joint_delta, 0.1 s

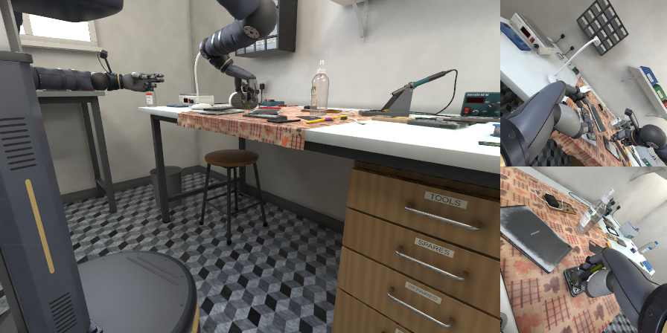R joints 55 22 -80 89 19 -109 119, 556 -157 817, 9 -12 -99, 52 -84 15, 3, tips 15 39 124, 24 59 125, 6 55 124, -10 41 61, -21 40 56. L joints -17 27 7 103 120 -36 -3, 470 230 905, 29 -96 0, -96 -29 0, 35, tips 15 -22 124, 24 -72 125, 6 -72 125, -10 -40 66, -22 -39 59. Torso joints 703. Base. Camera -283 -670 856, 82 49 -29, 52 -86 0

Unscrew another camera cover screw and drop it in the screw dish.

R497515488512495527478497t502517493i498492497m499494498r500500498l500501498 L502501498499498502502499t500500500i500500500m500500500r500500500l500500499 B500500500
